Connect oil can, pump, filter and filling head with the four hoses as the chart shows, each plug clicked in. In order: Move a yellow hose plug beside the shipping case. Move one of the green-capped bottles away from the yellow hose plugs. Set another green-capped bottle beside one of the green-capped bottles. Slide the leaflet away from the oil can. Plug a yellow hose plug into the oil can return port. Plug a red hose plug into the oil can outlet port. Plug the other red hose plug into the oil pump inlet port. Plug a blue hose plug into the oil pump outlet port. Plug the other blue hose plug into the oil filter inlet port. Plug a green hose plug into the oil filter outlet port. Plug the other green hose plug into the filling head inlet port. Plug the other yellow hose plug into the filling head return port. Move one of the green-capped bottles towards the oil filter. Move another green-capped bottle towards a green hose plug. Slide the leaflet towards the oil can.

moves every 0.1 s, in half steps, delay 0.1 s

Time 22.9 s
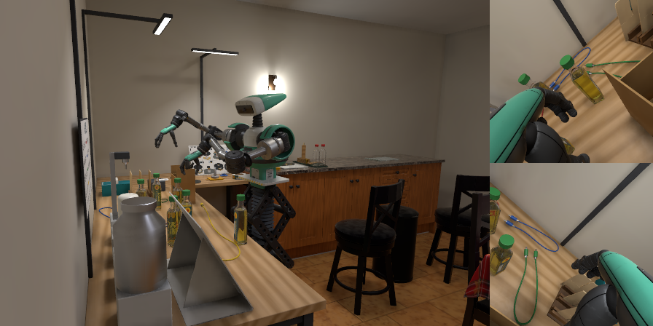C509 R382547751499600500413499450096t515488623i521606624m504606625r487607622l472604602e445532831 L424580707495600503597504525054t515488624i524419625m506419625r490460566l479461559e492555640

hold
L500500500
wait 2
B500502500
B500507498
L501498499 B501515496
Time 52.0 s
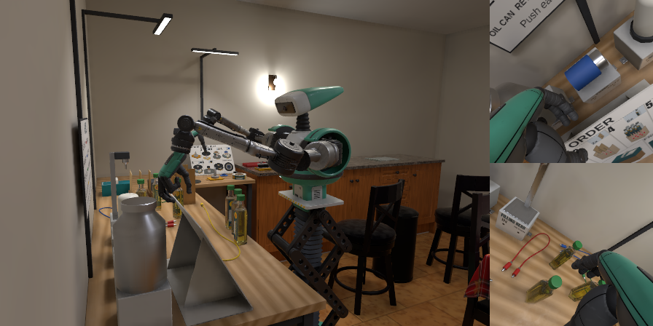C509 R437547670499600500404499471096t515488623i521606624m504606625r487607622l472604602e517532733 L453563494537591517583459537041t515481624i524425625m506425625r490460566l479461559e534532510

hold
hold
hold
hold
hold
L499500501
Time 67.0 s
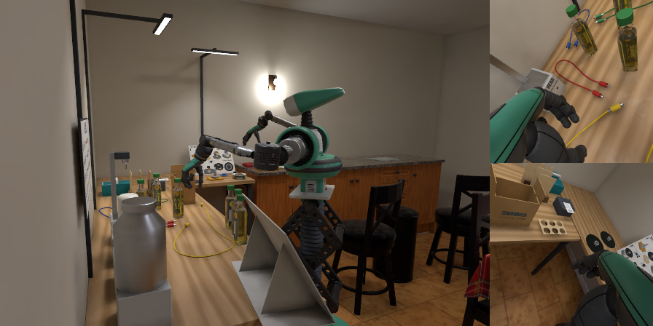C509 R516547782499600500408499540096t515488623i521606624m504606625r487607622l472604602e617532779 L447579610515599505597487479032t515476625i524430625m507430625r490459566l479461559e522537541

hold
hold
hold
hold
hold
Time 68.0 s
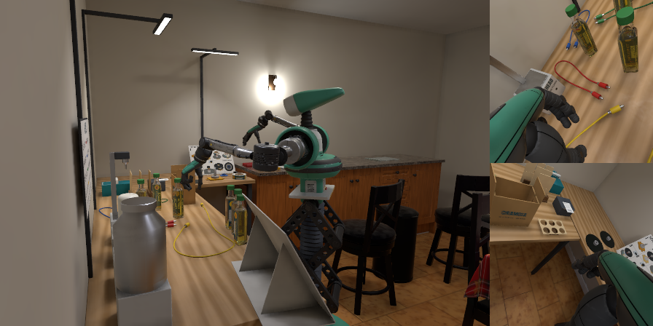C509 R515547782499600500408499540096t515488623i521606624m504606625r487607622l472604602e617532779 L445587612512599507597489480032t515476625i524430625m507430625r490459566l479461559e521538542

L486600547503496511500
L484598551502496513500
L483594553502498513500
L480592556502500513500
L479588554503500511500
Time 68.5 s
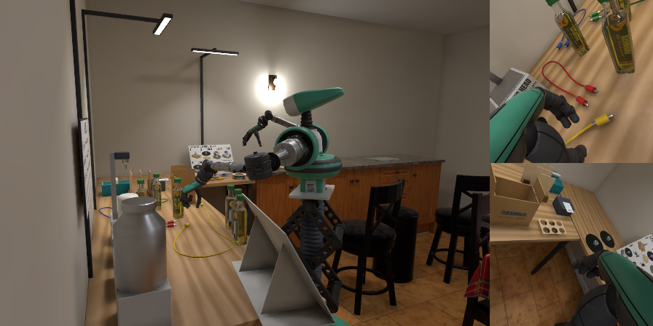C509 R515547782500600500408499540096t515488623i521606624m504606625r487607622l472604602e617532779 L440611625503600509598499482032t515476625i524430625m507430625r490459566l479461559e514549548

L479578546502502510500
L481562534502502507500
L488538522502502504500
hold
hold
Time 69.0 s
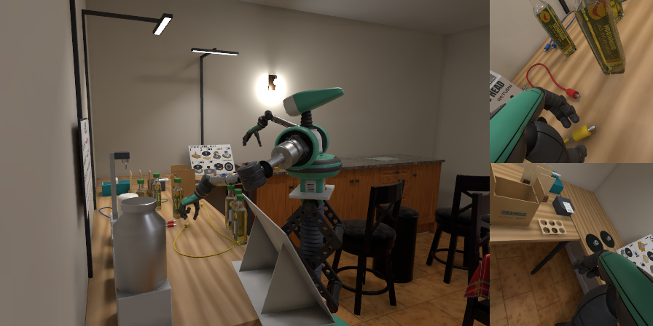C509 R515547782500600500408499540096t515488623i521606624m504606625r487607622l472604602e617532779 L436624632498600510598504480032t515476625i524430625m507430625r490459566l479461559e510557555

hold
hold
L487510493499502501500
L474520486497502500500e492500509
L476530485497502500500
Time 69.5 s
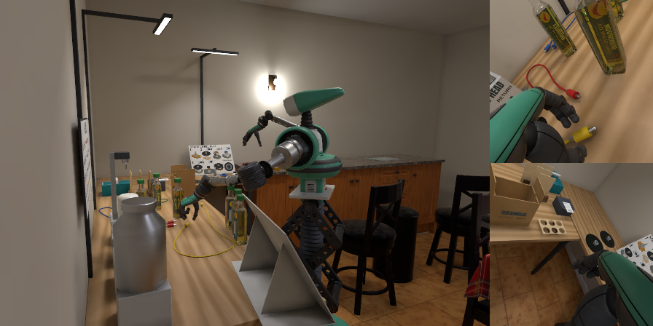C509 R515547782500600500408499540096t515488623i521606624m504606625r487607622l472604602e617532779 L434626631498600509598504479032t515476625i524430625m507430625r490459566l479461559e509558556

L481530491
L493532496
L499526499499500501500
L501522499
L500516500
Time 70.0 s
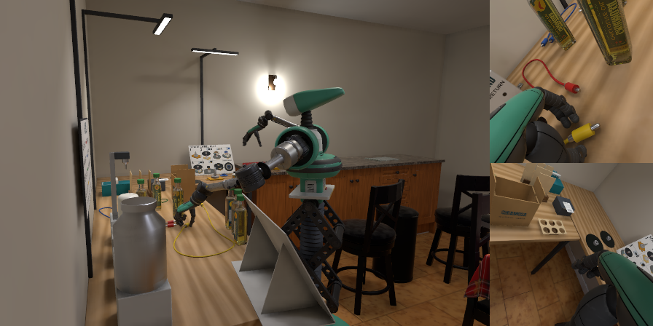C509 R515547782500600500408499540096t515488623i521606624m504606625r487607622l472604602e617532779 L432633630497600508598504479032t515476625i524430625m507430625r490459566l479461559e508560558

L500510500
hold
hold
hold
L500502500497502500500
L501496501
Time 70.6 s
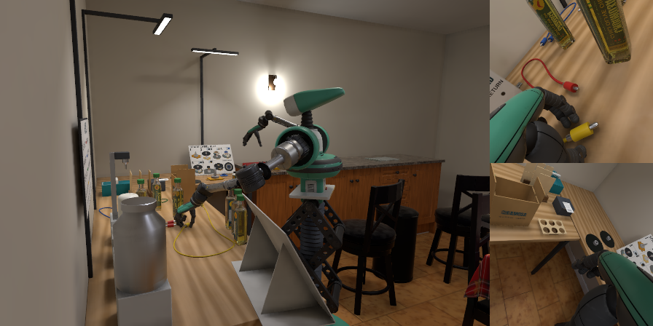C509 R515547782500600500408499540096t515488623i521606624m504606625r487607622l472604602e617532779 L432633630498600507597504478031t515476624i524430625m507430625r490459566l479461559e508560558

L500496503499502501500
L500498500
hold
hold
hold
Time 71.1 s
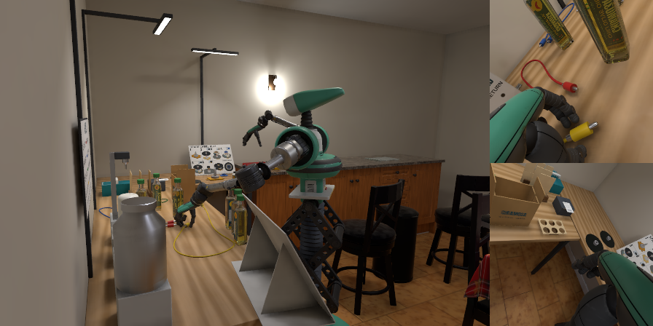C509 R515547782499600500408499540096t515488623i521606624m504606625r487607622l472604602e617532779 L432633630497600507597504477032t515476625i524430625m507430625r490459566l479461559e508560558

Lt500495500i500505500m500504500
hold
Lt500495500i500505500m500504500
Lt500495500i500505500m500504500
Lt500496500i500505500m500504501
Lt500496500i500505500m500504500
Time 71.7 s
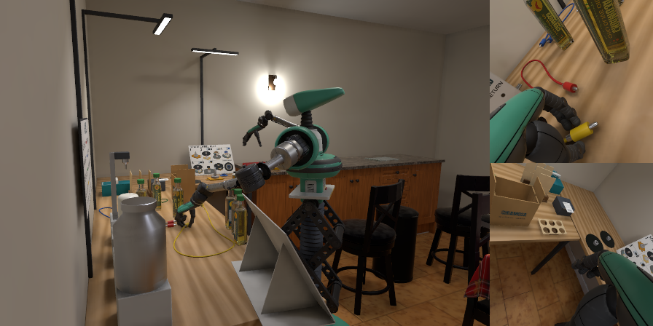C509 R515547782500600500408499540096t515488623i521606624m504606625r487607622l472604602e617532779 L432633630497600507597504477019t515470625i524437625m507435625r490459566l479461559e508560558

Lt500495500i500505500m500505500
Lt499500500i500501500m500506500
Li500500499
Lt500497499i499503499m499500500
Lt501487496i499507498m499502498r500500499l500500499
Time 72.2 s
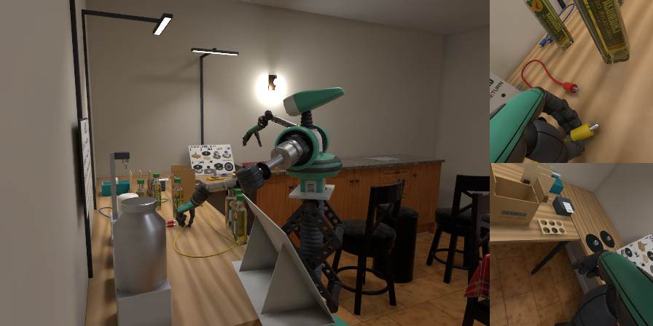C509 R515547782500600500408499540096t515488623i521606624m504606625r487607622l472604602e617532779 L432633630497600507597504477015t515470625i524439625m507441626r490459566l479461559e508560558

Lt502482495i499509498m499505497r500500497l500500497
L500496500t502483495m500506497
L500490500i498509497r500500497
L500476500i498510497r500500497l501499498
L500462500l501499498
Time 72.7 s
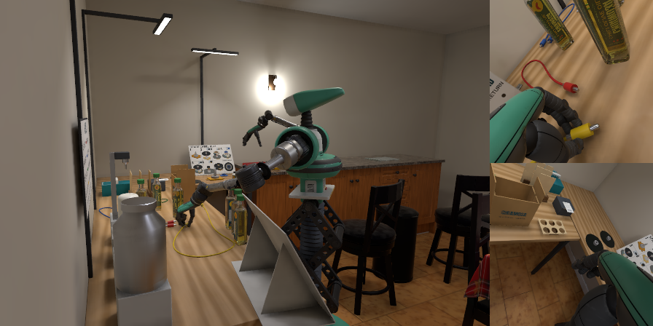C509 R515547782500600500408499540096t515488623i521606624m504606625r487607622l472604602e617532779 L432632630497600507597504477011t515466624i524440626m506440625r490459563l479460556e508559557

L500450500r500500497l501499498
L500444500r500500497l500500498
L500440500
L500440500r500499497l500500498
L500454500
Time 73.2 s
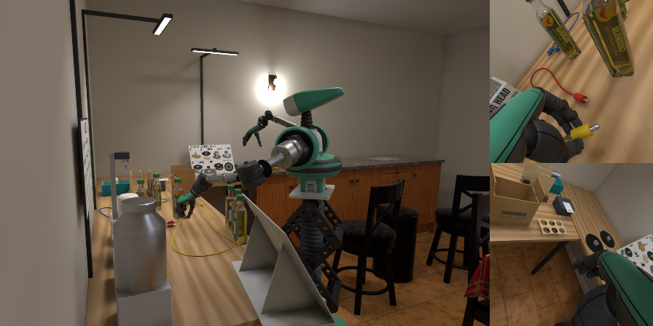C509 R515547782500600500408499540096t515488623i521606624m504606625r487607622l472604602e617532779 L432619630497600507597504477011t515466624i525440626m506440625r490459559l479460553e509555555

L500476500
L500494500r499499499l500499499
hold
hold
L512492481500494497500r500499499
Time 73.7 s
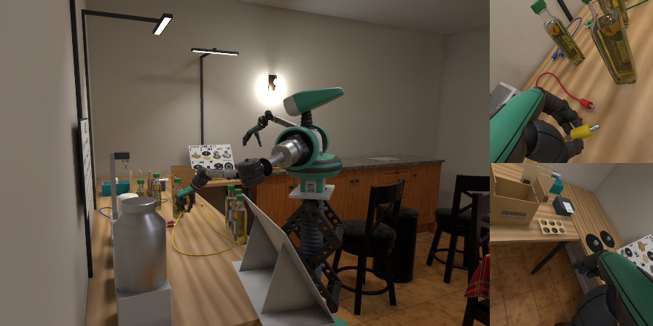C509 R515547782500600500408499540096t515488623i521606624m504606625r487607622l472604602e617532779 L432614630497600507597504477011t515466624i525440626m506440625r490458557l478459552e509554554

L523484461498484493500
L531480447500478492500
L533480445501476490500t503484495i497511496m499507497l500500499
L534482441500472489500t503485495i497510496m499506497
L534484441500468486500t503483495i497511496m500507497
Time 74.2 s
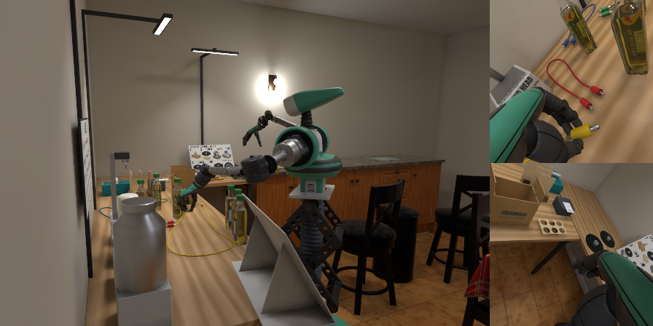C509 R515547782500600500408499540096t515488623i521606624m504606625r487607622l472604602e617532779 L438610619502600507600499493011t515466624i524440626m506440625r490457556l478458551e515548547

L531488441501464487500t503481494i498512496m500508497
L530490443502464486500t504479492i498513495m500508496
L527494446502464486500t503482494i498512496m499507497
L526496450502462486500t503481493i498513495m499508496
L521500454504462487500t503483494i498512496m499507497
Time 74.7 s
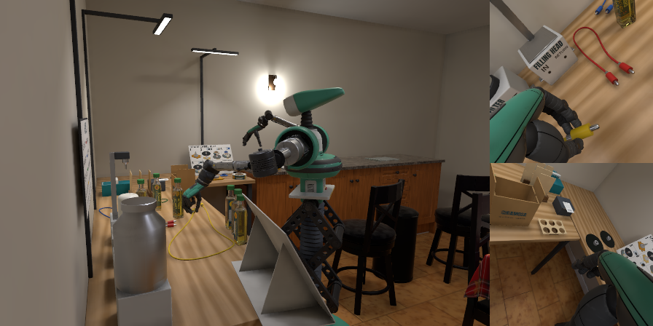C509 R515547782500600500408499540096t515488623i521606624m504606625r487607622l472604602e617532779 L446608605511599511596487524011t515466625i524440626m506441625r490457556l478458551e521542542

L517502459505462489500t503486496i498510497m500505498
L516504463505462489500
L515504464505462489500
L513506469507464490500i499510496
L513506471507464490500
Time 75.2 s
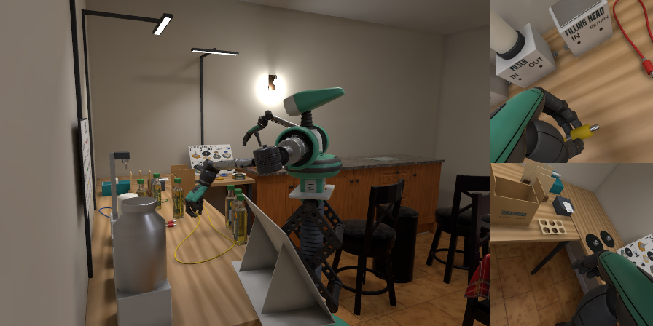C509 R515547782500600500408499540096t515488623i521606624m504606625r487607622l472604602e617532779 L451608596515597520581476553011t515467625i523440626m506441625r490457556l478458551e524539540

L514506474510462490500
L514504477510462490500
L514504480510462493500
L512502481510466493500
L508502488507478496500
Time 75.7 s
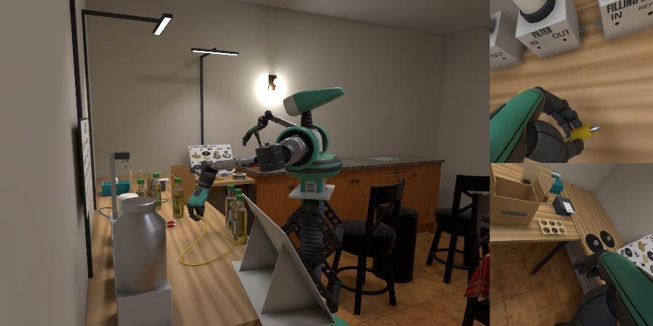C509 R515547782500600500408499540096t515488623i521606624m504606625r487607622l472604602e617532779 L454610590513594533558466574011t514467625i524441625m506441625r490457556l478458551e527537539

hold
hold
hold
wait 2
B499504500
B496510499
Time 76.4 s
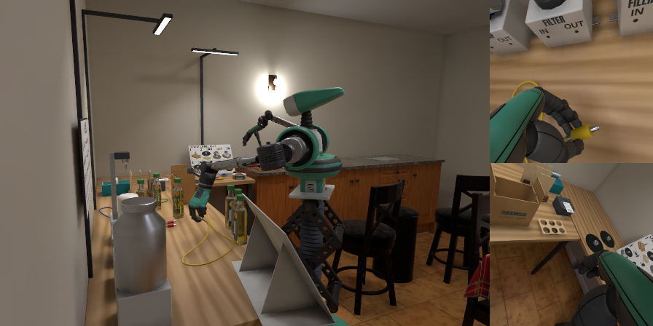C509 R515547782500600500408499540096t515488623i521606624m504606625r487607622l472604602e617532779 L455610589512593536553464577011t514467625i524441625m506441625r490457556l478458551e527537538

B493519499
L501500493 B490526499
B488533499
Lt504484495 B486538499
B484543499
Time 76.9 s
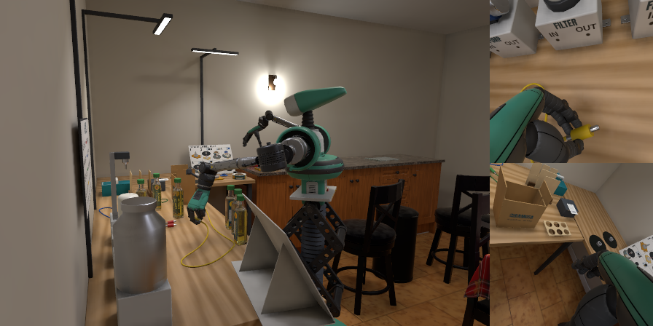C509 R515547769500600500408499540096t515488623i521606624m504606625r487607622l472604602e617532764 L454610577512593536553464577011t515467625i524441625m506441625r490457556l478458551e526537524

B483546499
B482548499
B482548499
B482547498
B484544498
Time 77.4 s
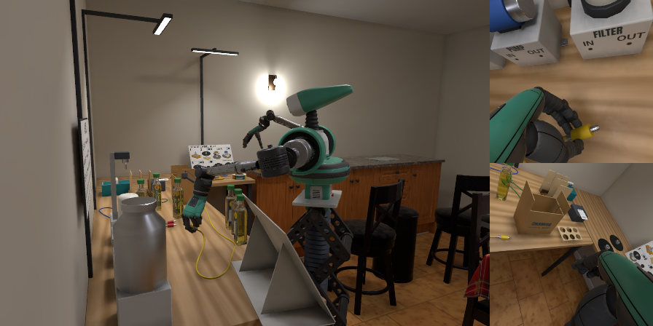C509 R516547741500600500408499540096t515488623i521606624m504606625r487607622l472604602e617532738 L454610549512593536553463576011t515467625i524441625m506441625r490457556l478458551e526537499

B485541499
B487536499
B489529499
B492522499
B495514500
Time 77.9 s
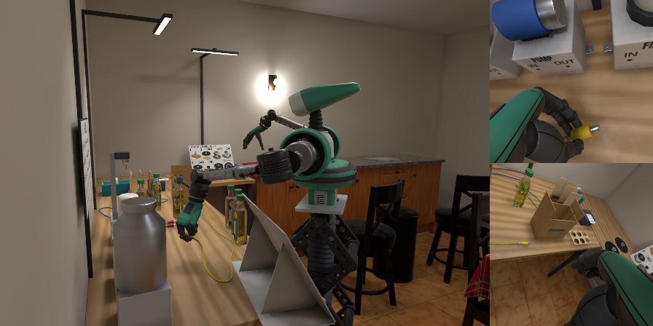C509 R516547724500600501409499541096t515488623i521606624m504606625r487607622l472604602e617532720 L453610533513592536554463576011t515467625i524441625m506441625r490457556l478458551e525537481

B498507500
hold
hold
hold
Lt505485495i497511496
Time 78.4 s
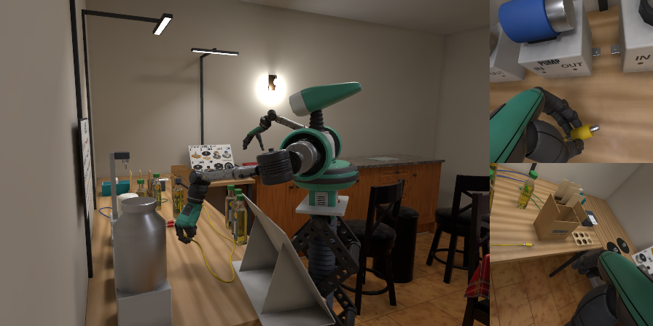C509 R516547723500600500409500541096t515488623i521606624m504606625r487607622l472604602e617532718 L453610531513593535554464576011t515467625i524441625m506441625r490457556l478458551e525537479

hold
hold
hold
hold
hold
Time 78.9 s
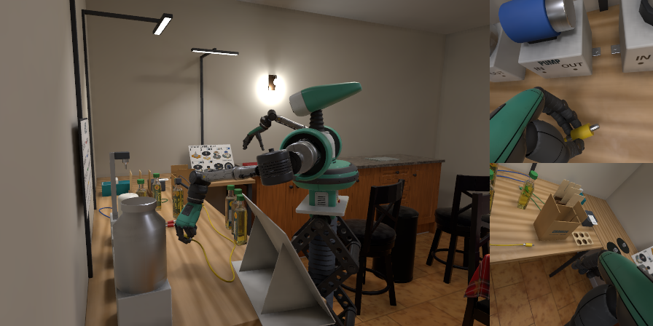C509 R516547722500600500409499541096t515488623i521606624m504606625r487607622l472604602e617532718 L453610530513593536554464576011t516467625i523441625m506441625r490457556l478458551e525537479

L509496479501492499500
L520494456506484497500
L528492441507480496500t503484495m500504498
L530490440507478496500
L530490437507476496500
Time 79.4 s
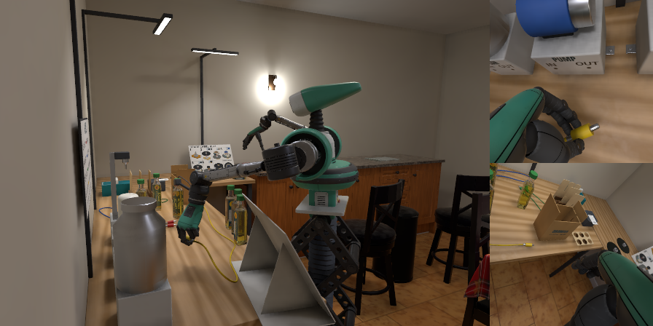C509 R516547722500600500409499541096t515488623i521606624m504606625r487607622l472604602e617532718 L457608522510591540545460580011t515467625i523441625m506441625r490457556l478458551e532529476

L531492436508474497500
L532492431510472496500
L536492427510470496500
L538494423511466497500
L540496420513464495500
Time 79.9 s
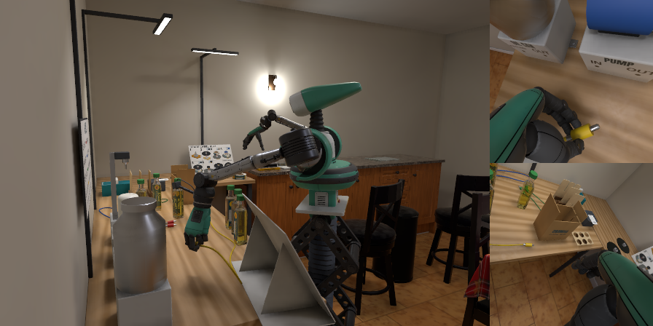C509 R516547722500600500409499541096t515488623i521606624m504606625r487607622l472604602e617532718 L465606505502587549523452585011t515467625i523441625m507441625r490457556l478458551e544519475

L538500420513464495500
L536504421513464495500
L535510423513464498500e538490500
L533516424513464498500
L531522427514464500500
